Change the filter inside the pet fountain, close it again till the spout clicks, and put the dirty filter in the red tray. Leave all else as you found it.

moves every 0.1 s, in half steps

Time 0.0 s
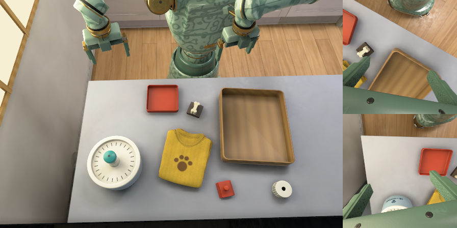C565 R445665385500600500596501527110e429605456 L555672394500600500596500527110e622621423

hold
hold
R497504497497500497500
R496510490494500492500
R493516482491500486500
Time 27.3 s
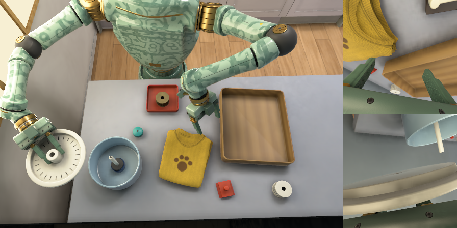C565 R405685299564534431574500568038e359676408 L535707339533588466573500568091e583637380

L579500434500506500500
L580500433499506499500
L581500434
L581500434499506499500e533532518
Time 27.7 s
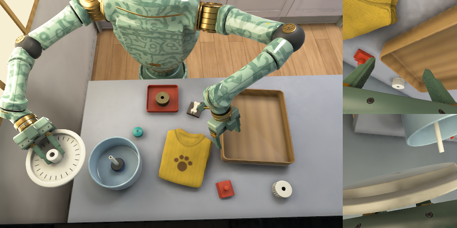C565 R405685299564534431574500568038e359676408 L555707322531588464576500565091e592641386

L581500434499506499500e528536514
L581502434499506499500
L580502433499506499500
L581500434499506499500
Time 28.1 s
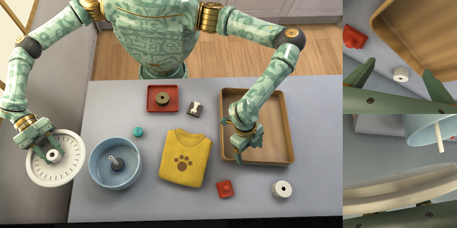C565 R405685299563534431574500568038e359676408 L570708309529588463579500562091e597647388

L580500436499506499500
L581502434499506499500
L580504433499506499500
L576518437499506499500
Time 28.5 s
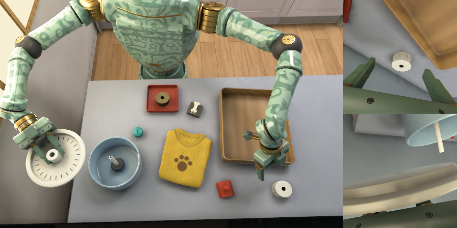C565 R405685299563534431574500568038e359676408 L588708294527588462582500558091e595651384

L569536444499506499500
L553540457499506499500
L534534471
L515520487
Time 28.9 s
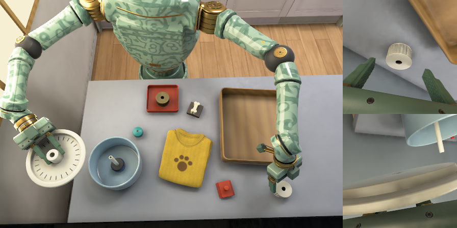C565 R405685299563534431574500568038e359676408 L600717284526588461584500555091e590657378

hold
hold
L503512491
L507526484
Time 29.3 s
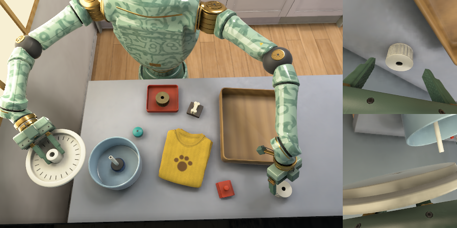C565 R405685299563534431574500568038e359676408 L601720283526588460584500555091e589659377

L510536482
L511536483497502500500
L508526489
L506514494
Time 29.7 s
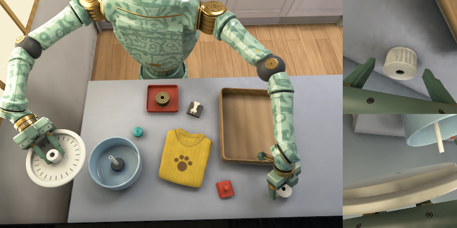C565 R405685299564534431574500568038e359676408 L603727279526588460584500554091e585664373

L503506497
hold
hold
L500498503500500500465
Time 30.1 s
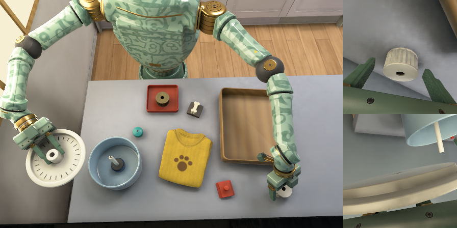C565 R405685299564534431574500568038e359676408 L603727279526588459584500554088e584665373

hold
hold
hold
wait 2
L497478500500502500500
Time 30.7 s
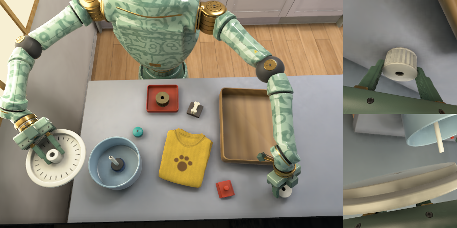C565 R405685299564534431574500568038e359676408 L603727279526588460584500554059e584665373

L493452501500506500500
L489426503500508500500
L486408503500510500500
L480398503500512500500
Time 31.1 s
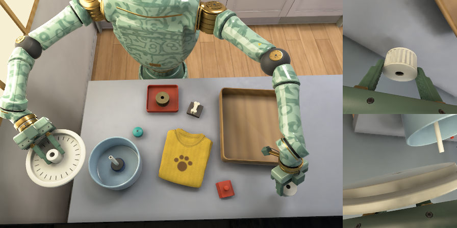C565 R405685299564534431574500568038e359676408 L600709279523588458588500548059e586657375

L473402505500514500500
L453410508500516500500
L434424511500516500500
L417444514500514500500
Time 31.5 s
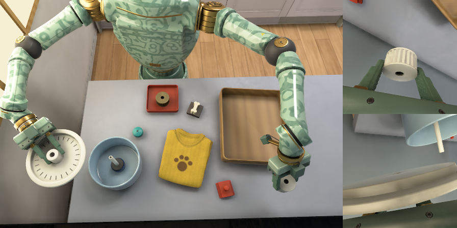C565 R405685299564534431574500568038e359676408 L588691281518587455593500537059e587648378

L405466514501512501500
L398478515501514501500
L397484517500514500500
L397488517500514500500
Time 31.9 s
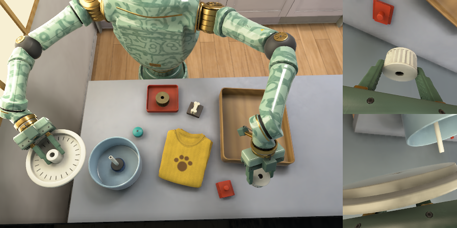C565 R405685299564534431574500568038e359676408 L568687284514588454596500529059e585643378

L397494517501514501500
L397496517501512501500e472482489
L397498517500512500500e466480486
L396498518500514500500
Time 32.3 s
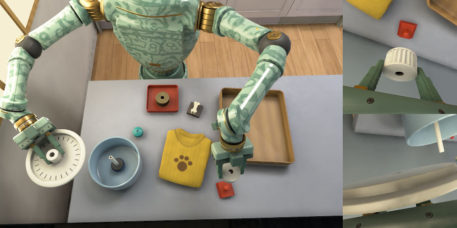C565 R405685299564534431574500568038e359676408 L542686288509588453598499518059e578639375

L394500517499514501500
L398498515499514501500
L397498517501514501500
L396498518501514501500
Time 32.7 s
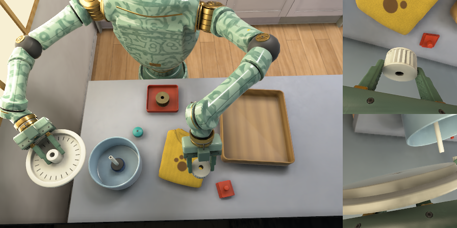C565 R405685299563534431574500568038e359676408 L519686291504588453600500508059e569637371

L396498518500512500500
L397498517500512500500
L398498515499514501500
L397498517499514501500
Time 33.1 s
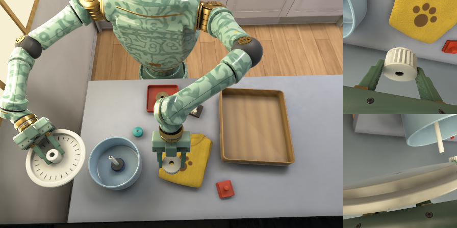C565 R405685299563534431574500568038e359676408 L496686295499588452600500498059e555636367

L397498517500514500500
L396496518500514500500
L396496518499514501500
L398498518499512501500
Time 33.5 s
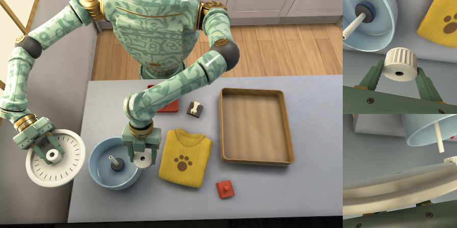C565 R405685299563534431574500568038e359676408 L472686299494588453599500488059e538636365

L404498515499512501500
L427498512500510500500
L451498510500508500500
L475498506
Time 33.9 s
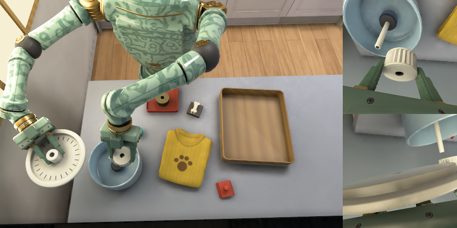C565 R405685299564534431574500568038e359676408 L458686301491588454598500481059e524638366

hold
hold
hold
hold
L487498504
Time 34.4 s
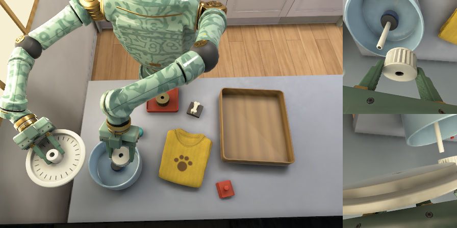C565 R405685299564534431574500568038e359676408 L457686301491588453598500481059e524638366

L472498506
L455498509
L446500509
L459508507
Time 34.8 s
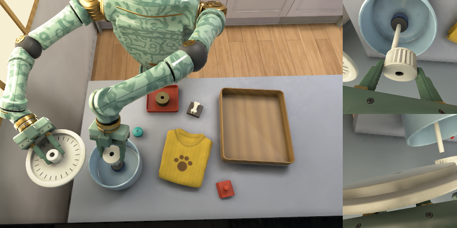C565 R405685299563534431574500568038e359676408 L448686302491588454598500481059e514640368

L480516506
L494516503499500501500
L499512501
L500510503
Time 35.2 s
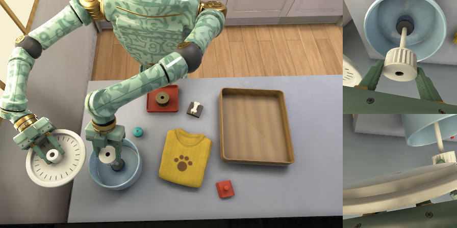C565 R405685299564534431574500568038e359676408 L445690303491588453598500481059e511642368

L500508503
L501506501
L501506501
hold
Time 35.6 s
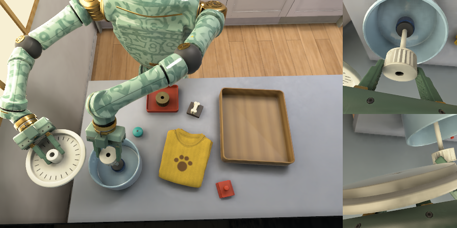C565 R405685299564534431574500568038e359676408 L445692303491588453598500481059e512643368

hold
L501498501
hold
L501502501
L501516501
L500532503
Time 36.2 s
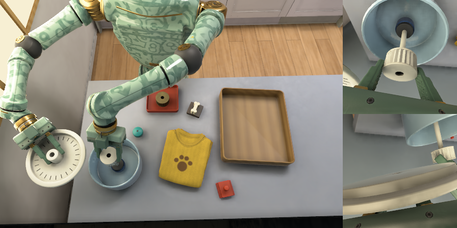C565 R405685299564534431574500568038e359676408 L445694303491588453598500481059e512644367

L499548501
L501558501
L501560501
L501558501
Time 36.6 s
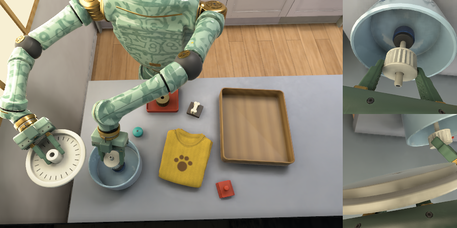C565 R405685299564534431574500568038e359676408 L445706303491588453598500481059e513650365

L500550503
L500538503
L500526503
L501516501
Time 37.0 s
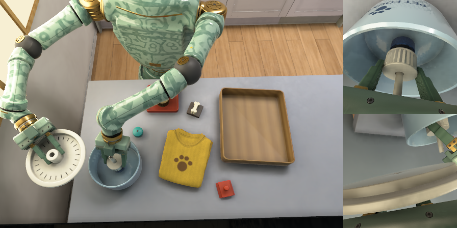C565 R405685299564534431574500568038e359676408 L445716303491588453598500481059e512655365

L501508501
hold
hold
L501500501500500500527
hold
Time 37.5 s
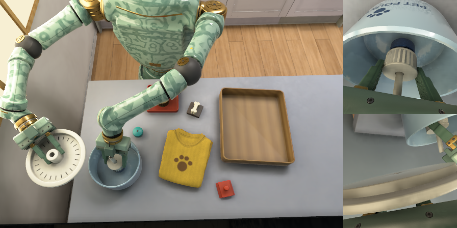C565 R405685299564534431574500568038e359676408 L445717303491588453598500481068e513655364

hold
hold
L501486507
L503468517
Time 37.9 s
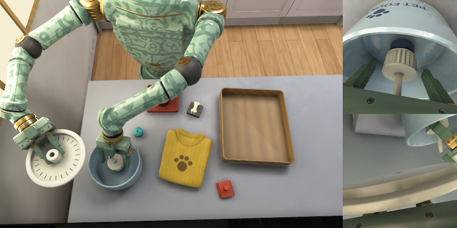C565 R405685299564534431574500568038e359676408 L445717303491588453598500481086e513655364

L506444531
L508420544
R511496503 L516416555
R530498504 L523428568
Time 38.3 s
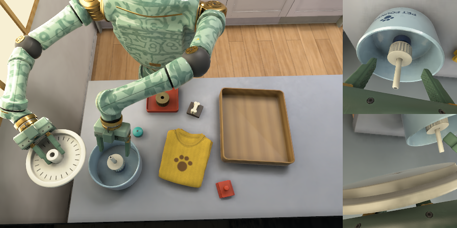C565 R406685299564534431574500568038e359676408 L447701312491588453598500481086e519642365

R555498504500496500500 L535456579
R579498505499492501500 L546486590
R596498507499492501500 L552514593501500499482e559482499
R602498507499492499500 L550538589e551496497
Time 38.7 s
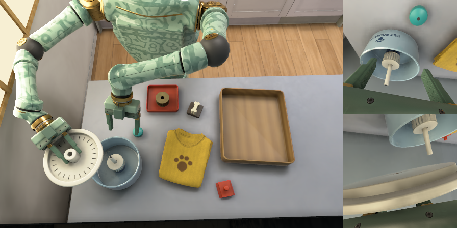C565 R422685300566534433571501571038e362676404 L457697330491587452598500481086e532633367

R598500506500492500500 L542562575
R596498507500492500500e531484466 L530584552
R584498506500492500500e528482471 L519586532
R562498505500494500500e522492480 L509566517
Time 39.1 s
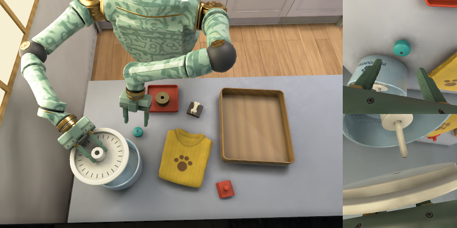C565 R443685301570534438566500575038e368673398 L464713342491588453598499481068e536638364

R534498505e514498489 L503538508501500501500
R513496504e504500496 L501516507
Re501500499
hold
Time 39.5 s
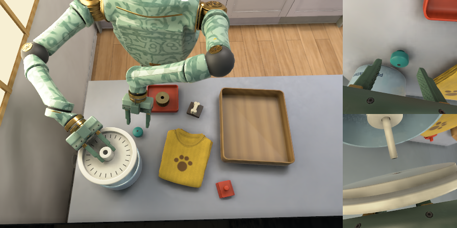C565 R447685301571535438566500575038e370673396 L464718343491588453598500481068e535641363

hold
R500510503 L499514493
R500520500 L497530483
R500522500 L496540479
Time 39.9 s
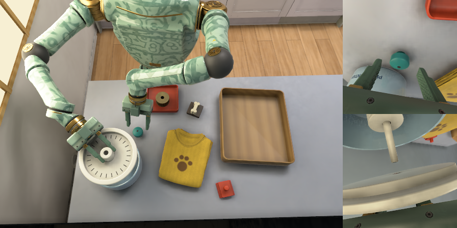C565 R447687301571534438566500575038e370674396 L464721342491588453598500481068e535643363

R501520501 L497542477
R501516501 L497530483
R500512500 L500518492
R499508504 L500506497
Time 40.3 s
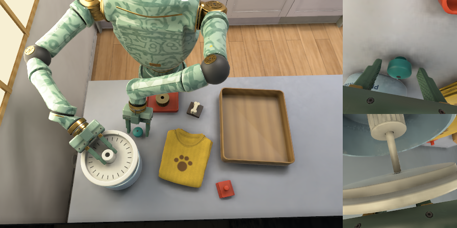C565 R447691301571534438566500576038e371677396 L463729337491588453598500481068e533648361

R497502506 L499500501
R497502503
R501504501
hold
